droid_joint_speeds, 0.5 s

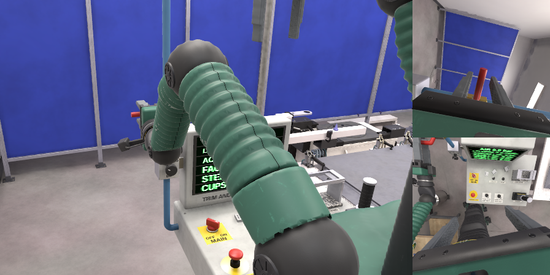R joints -2 22 -1 45 0 113 1, 484 -189 621, 0 0 -100, 0 -100 0, 110. L joints -10 55 6 88 -5 -53 88, 787 3 377, 96 -29 0, 0 0 100, 41. Torso joints 817. Camera -123 488 735, 72 -57 -39, -61 -79 4

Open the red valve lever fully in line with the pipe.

[0.00, -0.01, 0.00, 0.01, 0.00, 0.00, 0.00, 0.00, 0.00, -0.01, 0.00, 0.01, 0.00, 0.00, 0.00, 0.99, 0.000]
